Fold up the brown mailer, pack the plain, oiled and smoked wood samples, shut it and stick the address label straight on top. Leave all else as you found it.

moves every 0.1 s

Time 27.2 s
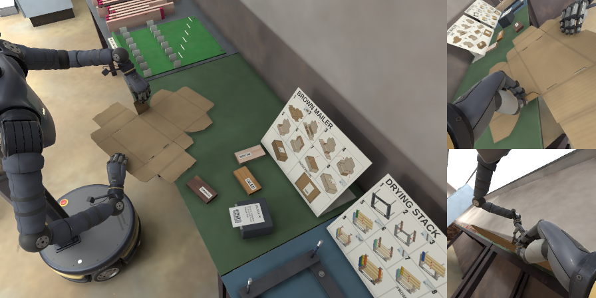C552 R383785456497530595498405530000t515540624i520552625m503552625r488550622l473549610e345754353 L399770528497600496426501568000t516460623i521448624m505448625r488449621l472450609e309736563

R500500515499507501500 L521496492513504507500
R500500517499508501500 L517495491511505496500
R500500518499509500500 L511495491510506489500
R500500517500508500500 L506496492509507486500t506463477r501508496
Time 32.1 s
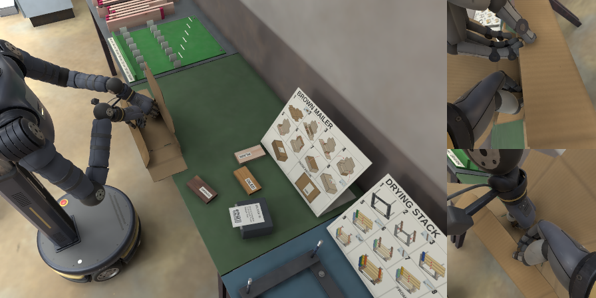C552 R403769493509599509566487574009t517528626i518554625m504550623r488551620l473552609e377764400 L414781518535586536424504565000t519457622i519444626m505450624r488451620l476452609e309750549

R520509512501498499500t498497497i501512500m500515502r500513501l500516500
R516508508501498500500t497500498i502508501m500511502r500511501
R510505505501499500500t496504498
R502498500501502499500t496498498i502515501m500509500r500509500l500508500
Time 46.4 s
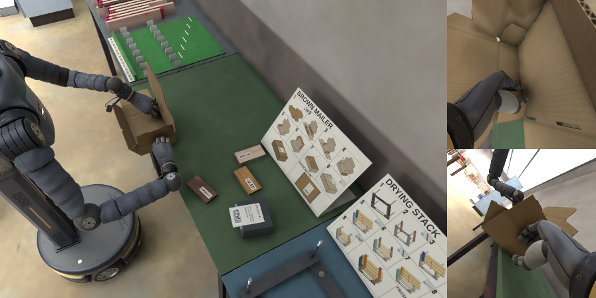C552 R434772460495566575454432557036t515521624i521573625m504572625r488573621l472575610e384756373 L414781518536586536424504565000t521454621i520443626m508449624r488454619l477453607e309750549

R511481510498500491500
R507479508498501492500m499504500
R505481510499501493500
R502487516500500495500
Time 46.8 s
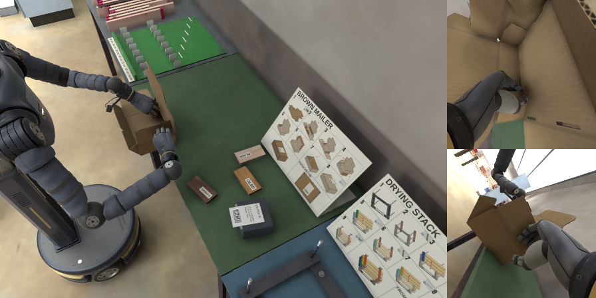C552 R436764463504568574446439558036t515521624i521573625m504572625r488573621l472575610e387754373 L414781518536586536424504565000t521454621i520443626m508449624r488454619l477453607e309750549

R498495523500500496500
R496503523500501497500m500502501
R496508521500502496500i500505501
R497513519498502494500i500509502m500499500
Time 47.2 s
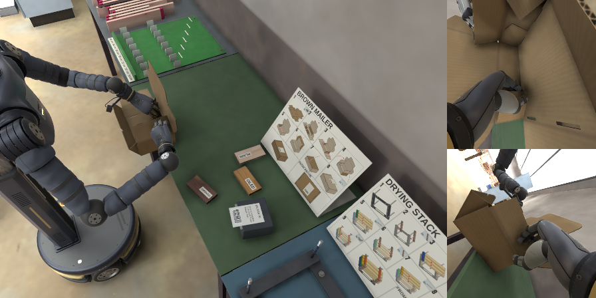C552 R435761470509567574442443558033t515521624i521565623m504575626r488573621l472575610e387755376 L414781518535586536424504565000t521454621i520443626m508449624r488454619l477453607e309750549

R498515518497501493500i500512503m500498500
R500513513497501495500i500513503m500498500
Ri501512503
R501509504
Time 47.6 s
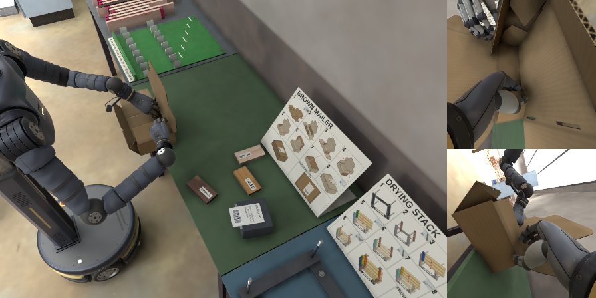C552 R434763474516567572439450561036t515521624i520572625m504573626r488573621l472575610e386756377 L414781518535586536424504565000t521454621i520443626m508449624r488454619l477452607e309750549

Ri502507501
hold
hold
Ri503503501 L499516501t500474485i499520491m497509495r500501500l497499501
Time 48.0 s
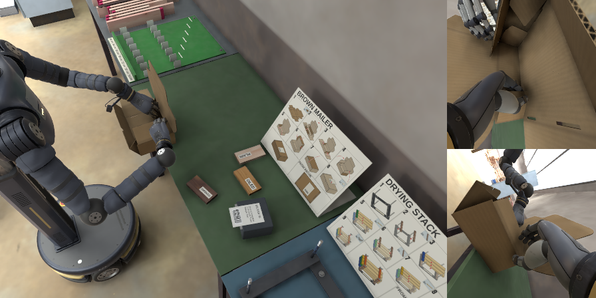C552 R434763475516567572439449561038t515521624i520576626m504573626r488573621l472575610e386756378 L414781518535586537424504565000t520454621i520443626m508449625r488454619l477452608e309750549

L500510500t500491496i500507498m499503499l499500500
Ri503501500 L501504499500503502500t501501500i501499500m501499500r500499500l501500500
L500498498500506499500t501503500i503498500m503498500r500497500l500498500
Ri503499500 L499494495500511496500t500503500i501497500m502497500r500495500l499496500
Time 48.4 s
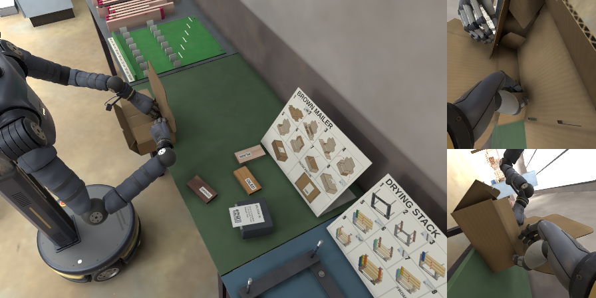C552 R435763475516567573439449560038t515521624i521577626m504573626r488573621l472575610e386756377 L414780517537586535428503569000t520459622i520441626m508446625r488452619l477451607e309749551

Ri502498500 L500491494500515494500t500498499i501499500m500501499r500499500l500499500
L502492494500516493500t499503500i500495500m501495500r500492501l499492501
Ri502497500 L504496494499516492500t496511502i500492500m500491500r499485501l498487501
Ri502497500 L506498494498517492500t495515502m499491500r499486501l498488501
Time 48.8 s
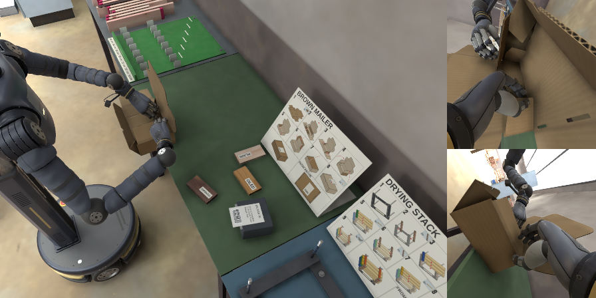C552 R434763475516567573439449560038t515521624i521576625m504573626r488573621l472575610e386756378 L415777514552582525445509583009t520463623i521437626m508440625r488444620l476443608e308744557

Ri501496500 L506499495498517492500t494514502i500496500m497494500r500490501l498492501
Ri501495500 L507500498498516493500t495511501i500500499m498497500l498493501
L508501501498516494500t495507500m498499500r500498501
Ri501494500 L508500503498514495500t497503500
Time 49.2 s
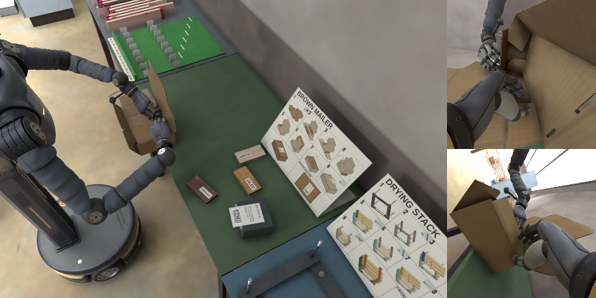C552 R434763475516567573439449560038t515521625i521575626m504573626r488573621l472575610e386756378 L418776512565576508469516594029t514478624i521434625m505434625r488434621l474433609e310737563

L507500503498510496500t498506499i500495500m499494500r500494500l499495500
Ri501494500 L501499501498504499500t499506499i500493500m499493500r500493500l498493500
Ri501493499 L494497499498498502500l499493500
R500506499 L485494497498491505500t500503500l499496500
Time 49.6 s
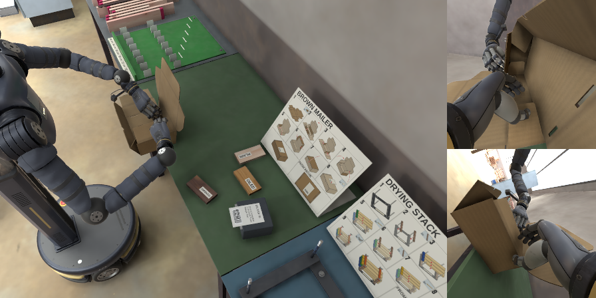C552 R434764476516567572439449561038t515521625i522576626m504573626r488573621l472575610e386756378 L418775512566575503474520594042t512484623i521427625m504428625r488427622l473425609e310735564

Ri500491499 L477492495496487507500t501500501
L474490495495485508500t502498501
Ri500490498 L475489496495485509500t502495500
L480485495494485509500t502495500
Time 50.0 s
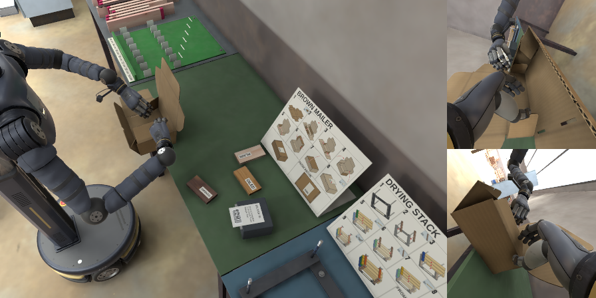C552 R434764476516567572439449561038t515521625i521575626m504573626r488573621l472575610e386756378 L407771510557582510454522586040t514483624i521427625m504427625r488427622l472425609e301736565

Ri500490498 L483482494492486508500t501496500
Ri500490498 L484480493490486507500
L484480493490486506500
L485482490490487506500
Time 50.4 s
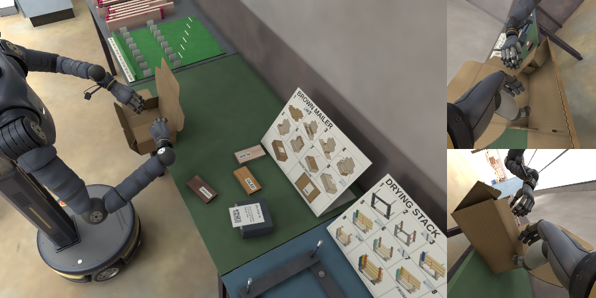C552 R434764476516567572439449561037t515521625i521573625m504573626r488573621l472575610e386756378 L398761507544589508432527568037t515479624i521427625m504427625r488427622l472425609e296740562

Ri500490498 L485486485490489505500
L485494475490492502500
L485501465490494499500
L485504461489495498500
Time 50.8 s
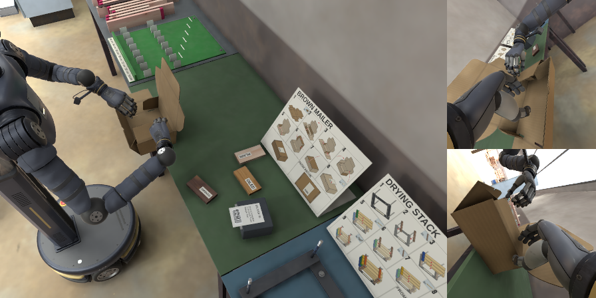C552 R434764476516567572439449561037t515521625i521573625m504573626r488573621l472575610e386756378 L391759494542591499424536555037t515479624i521427625m504427625r488427622l472425609e293747555

L485504461489495498500
L485505461490495498500
L485506462490495498500
L487510465491496498500
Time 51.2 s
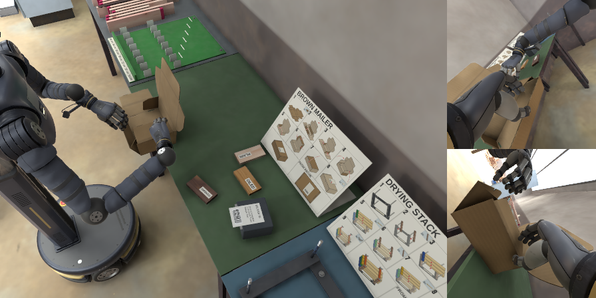C552 R434764476516567572439449561037t515521625i521573625m504573626r488573621l472575610e386756378 L385761477546588488422546542037t515479624i521427625m504427625r488427622l472425609e285758539

Ri501490499 L488516468492496499500
L491525472494497500500
L493533476496498500500
Ri501491498 L494536478497498500500
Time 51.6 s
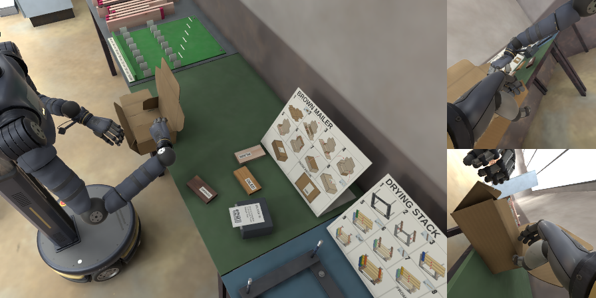C552 R434763476516567572439449561036t515521625i521572626m504573626r488573621l472575610e386756378 L381773465547587483420550534036t515479624i521427625m504427625r488427622l472425609e274762524

L494534479497499501500
L496521487
hold
hold
hold
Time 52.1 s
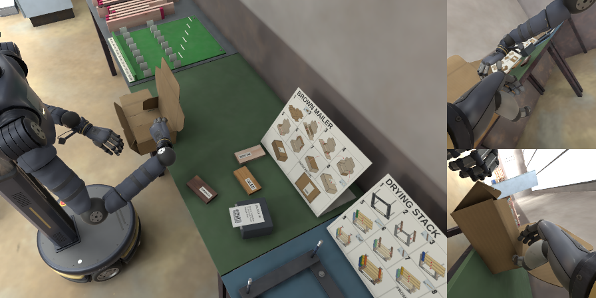C552 R434763476516567572439449561036t515521625i521572625m504573626r488573621l472575610e386756378 L379780460547587481420550533036t515479624i521427625m504427625r488427622l472425609e270763517

hold
hold
Ri500492498 L502501501
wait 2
L501500500
hold
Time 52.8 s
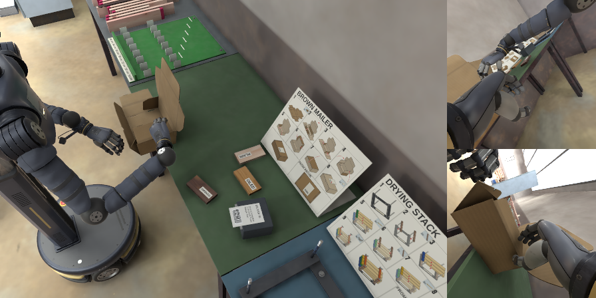C552 R434764476516567572439449561036t515521625i521572625m504573626r488573621l472575610e386756378 L380780460546587481420550533036t515479624i521427625m504427625r488427622l472425609e270763518

Ri501492499 L502499500
L507497504
Ri501493499 L513494507
L516492509
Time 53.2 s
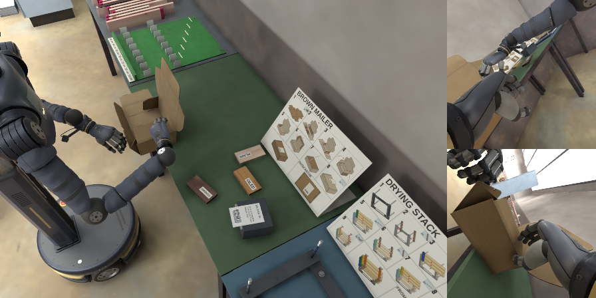C552 R434763476516567572439449561036t515521625i521572625m504573626r488573621l472575610e386756378 L383779462547587481420550533036t515479624i521427625m504427625r488427622l472425609e273764519

L516492510
L516492510
Rt500501500i500495500m500499500r500498500l500499500 L515493509
R500507499498501499500t500507499i500496499m500497499 L511495506
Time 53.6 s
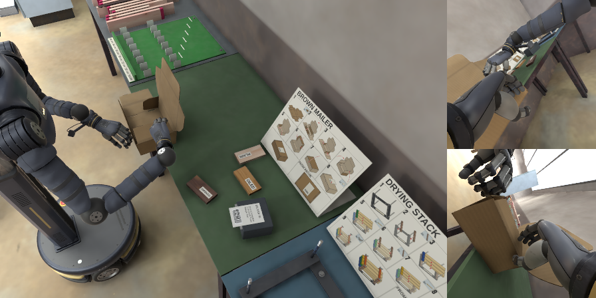C552 R434764476516567572439449561036t515521625i521571625m504573626r488573621l472575610e386756378 L389775466546587481420550533036t515479624i521427625m504427625r488427622l474427609e281764523

R498509499497502498500t501508498r500494500l500494500 L506497503
R495513499493504495500t501508498i500496499e494498488 Ll497497500
R492516499490507492500t501506499r500496500 Ll496496500
R494517500489509491500 Ll495495500
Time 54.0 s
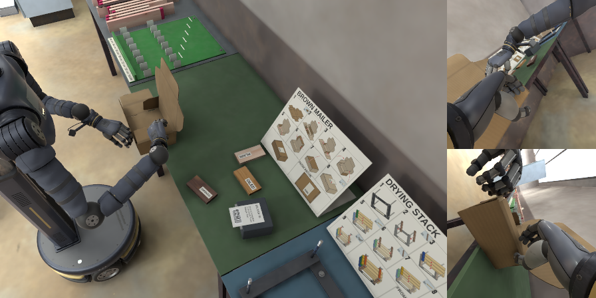C552 R433765475527570566440458568030t515527623i519573625m504570625r488567621l472569610e384756374 L390775466547587482420550533037t515479624i521427625m504427625r488427622l475429609e282764523

R496519502488510492500i501495500 Ll495494500
R499518503488511492500t501500500i502495500r500502500l500501500 Ll494493500
R502517504489511491500t501496500i502498500m500502500r500505500l500505500
R505516505490511491500t501493501i501501500m500503501r500507500l501507500 L504500502l496495499
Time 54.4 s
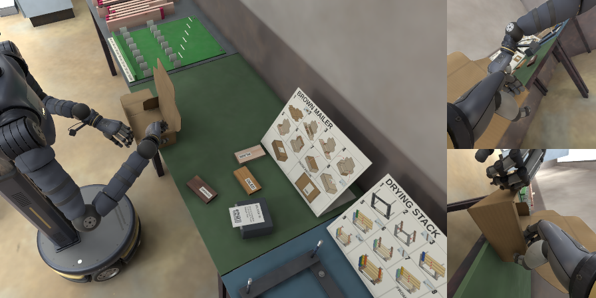C552 R434771476548574547449479584032t515525623i520573625m504571625r488570621l472572610e381756371 L390775466547587482420550533037t515479624i521427625m504427625r488427622l471424609e282764523

R508514506491512491500t500497501i502500500m500497501r500495500l501494500 L506500503
R512517508492512491500t500499501i501500500r500495500l500496500 L508500504
R514520509493511492500i501500500m500494500r500495500l500496499 L509500504l498499500
R512518505498505496500m500494500r500495500l500494499 L509500505
